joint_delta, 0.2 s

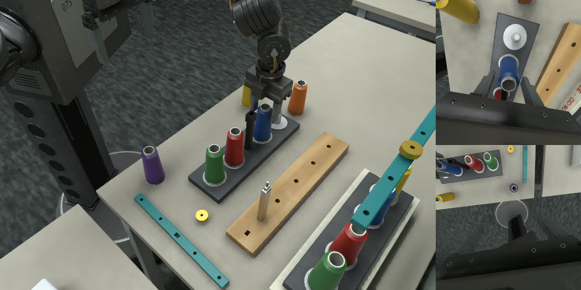R joints 145 27 -93 131 -70 52 -138, 321 -150 362, 0 0 -100, -35 -94 0, 110. L joints 110 -9 -125 68 -61 33 52, 588 1 115, 0 0 -100, 90 -44 0, 56. Torso joints 631. Base. Camera 657 -658 715, -19 64 -75, 96 28 0

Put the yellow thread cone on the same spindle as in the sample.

R489506488493493486511460 L514499504497491515495500 B500500500
